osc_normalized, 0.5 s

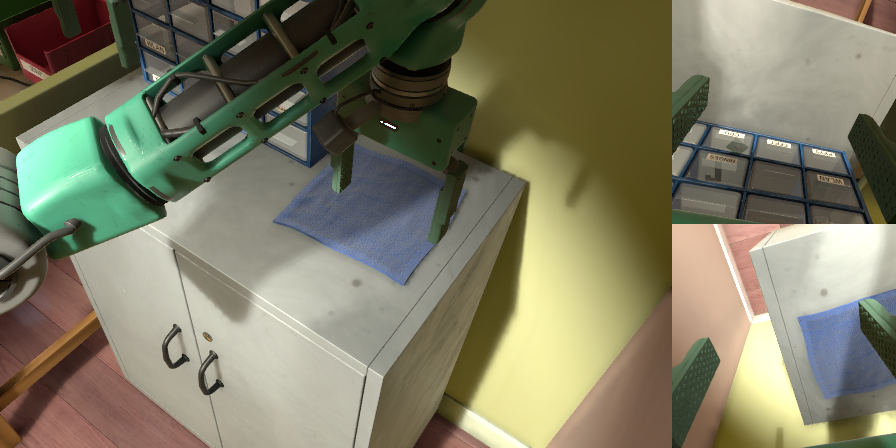R 454 -512 1150, 0 0 -100, 0 100 0, 104. L 474 -48 1146, 0 0 -100, 0 100 0, 104. Base. Camera 73 -695 1573, 57 36 -74, 58 -81 5

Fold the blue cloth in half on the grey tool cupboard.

[0.000, 0.000, 0.000, 0.000, 0.000, 0.000, -1.00, 0.000, 0.000, 0.000, 0.000, 0.000, 0.000, -1.00, 0.000, -0.147, 0.000]
